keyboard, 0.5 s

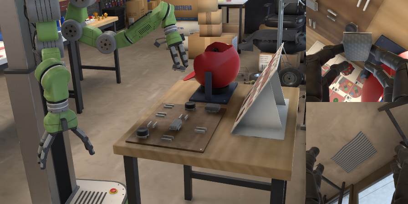R -292 534 969, 0 100 0, 88 0 47, 126, tips 18 -74 147, 18 74 147, -18 74 147, -18 -74 147. L 103 451 1588, 25 90 -36, -2 37 93, 37, tips 18 26 146, 18 -27 146, -18 -23 147, -18 22 147. Base. Camera 629, -2 36 93, 100 6 0

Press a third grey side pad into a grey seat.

L> d29 r21 w102 k6 q8 j8 x15 thumb 0 1 1
